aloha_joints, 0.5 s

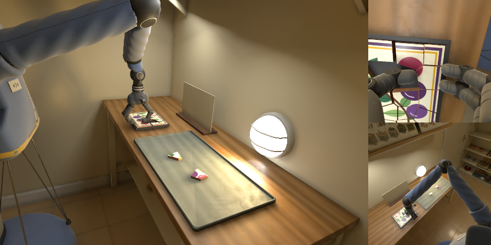R joints 114 5 -116 108 -60 15 2, 637 136 28, 1 0 -100, -99 -17 -1, 38, tips 0 -33 159, 15 28 160, -15 28 160. Torso joints 515. Base. Camera 472 -1061 519, 32 87 -37, 95 -31 7
[1.998, 0.086, -2.027, 1.891, -1.050, 0.268, 0.036, 0.25, 0.000, -0.033, 0.159, 0.015, 0.028, 0.160, -0.015, 0.028, 0.160, 0.515, 0.000, 0.000, 0.000]

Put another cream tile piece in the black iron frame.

[2.044, 0.167, -2.020, 1.923, -1.072, 0.305, 0.118, 0.34, 0.000, -0.038, 0.161, 0.015, 0.036, 0.162, -0.015, 0.036, 0.162, 0.516, 0.000, 0.000, 0.000]
